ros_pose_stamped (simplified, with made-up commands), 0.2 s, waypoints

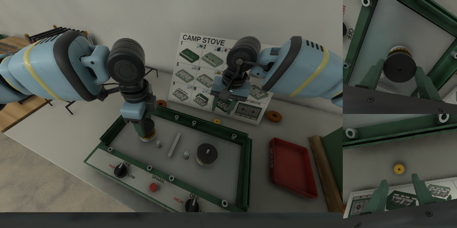R 529 -191 956, 1 -2 -100, 33 94 -1, 45. L 437 86 981, -1 -1 -100, 99 -15 -1, 58. Base. Head 0 49. Camera 187 0 1320, 65 0 -76, 0 -100 0
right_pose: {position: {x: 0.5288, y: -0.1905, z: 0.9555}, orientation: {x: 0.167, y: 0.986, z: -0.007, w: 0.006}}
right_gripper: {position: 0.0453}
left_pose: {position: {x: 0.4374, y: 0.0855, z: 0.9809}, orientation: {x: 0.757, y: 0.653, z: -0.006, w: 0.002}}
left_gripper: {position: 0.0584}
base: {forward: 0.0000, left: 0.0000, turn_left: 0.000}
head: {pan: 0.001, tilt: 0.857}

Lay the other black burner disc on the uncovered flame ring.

right_pose: {position: {x: 0.5288, y: -0.1905, z: 0.9556}, orientation: {x: 0.167, y: 0.986, z: -0.007, w: 0.006}}
left_pose: {position: {x: 0.4374, y: 0.0855, z: 0.9719}, orientation: {x: 0.757, y: 0.653, z: -0.006, w: 0.002}}
left_gripper: {position: 0.0487}
base: {forward: 0.0000, left: 0.0001, turn_left: 0.000}
head: {pan: 0.003, tilt: 0.856}
